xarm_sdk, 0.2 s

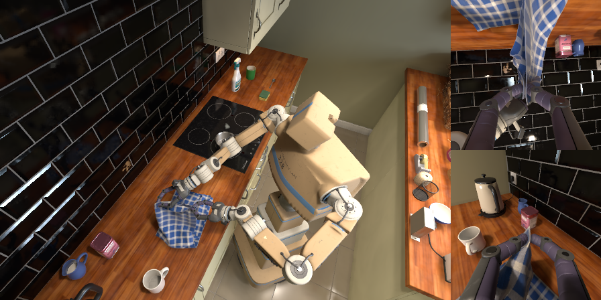R 695 -62 1162, 91 13 -40, 14 -99 0, 0, tips 0 -4 146, 0 13 147. L 558 6 1156, 73 -58 -36, 63 77 3, 0, tips 0 5 147, 0 -12 148. Camera 625 515 2165, -24 -60 -77, -94 34 3
right.set_servo_cartesian([694.7, -62.5, 1161.9, -179.8, -66.3, 7.8])
right.set_gripper_position(2)
right.move_thumb(0.0, -3.8, 145.7)
right.move_index(0.0, 13.1, 146.8)
left.set_servo_cartesian([558.4, 6.3, 1156.4, 174.7, 68.7, 135.8])
left.set_gripper_position(1)
left.move_thumb(0.0, 5.2, 147.3)
left.move_index(0.0, -11.6, 147.8)

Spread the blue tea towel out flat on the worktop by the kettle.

right.set_servo_cartesian([712.4, -34.4, 1188.3, -178.8, -70.7, 11.2])
right.set_gripper_position(0)
right.move_thumb(0.0, 12.2, 136.6)
right.move_index(0.0, -12.5, 133.8)
left.set_servo_cartesian([575.7, 33.6, 1185.0, 176.3, 71.4, 139.3])
left.set_gripper_position(0)
left.move_thumb(0.0, -23.3, 129.5)
left.move_index(0.0, 28.6, 121.9)
